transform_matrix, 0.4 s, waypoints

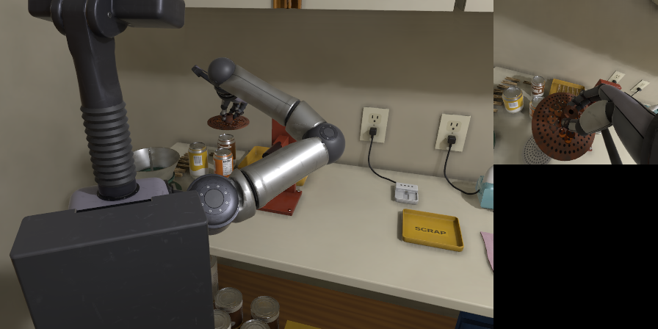R 473 -299 298, 39 22 -90, 49 -87 0, 19, tips 13 23 105, 20 54 106, 5 55 105, -9 35 48. Base. Camera -572 -48 671, 86 -25 -44, -28 -96 -2
matrix: 0.783 0.487 0.386 0.473 0.437 -0.874 0.215 -0.299 0.442 0.000 -0.897 0.298; gripper: 0.019; thumb: 0.013 0.023 0.105; index: 0.020 0.054 0.106; middle: 0.005 0.055 0.105; ring: -0.009 0.035 0.048
base: 0.000 0.000 0.000

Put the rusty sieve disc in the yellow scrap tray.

matrix: 0.882 0.184 0.433 0.376 0.166 -0.983 0.080 -0.452 0.440 0.001 -0.898 0.294; gripper: 0.004; thumb: 0.013 0.034 0.102; index: 0.019 0.046 0.104; middle: 0.005 0.050 0.103
